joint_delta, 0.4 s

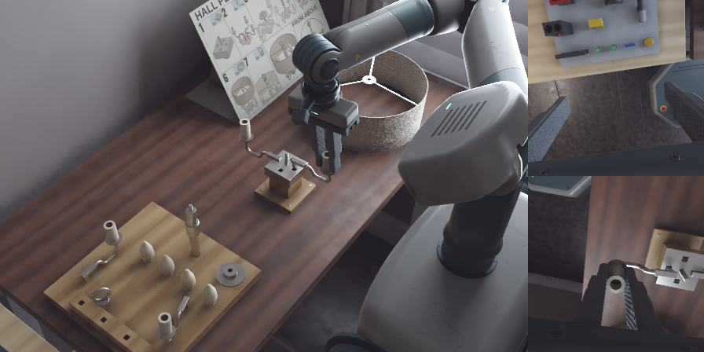R joints 103 61 -102 129 -83 93 -23, 437 -323 158, -10 -10 -99, 99 1 -10, 21. L joints 8 116 8 117 121 -92 28, 387 488 358, 0 0 -100, 0 -100 0, 128. Torso joints 638. Base. Camera -60 542 1127, 42 -56 -71, -79 -61 0

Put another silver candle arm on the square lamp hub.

R489505500505482483501479 B500500500
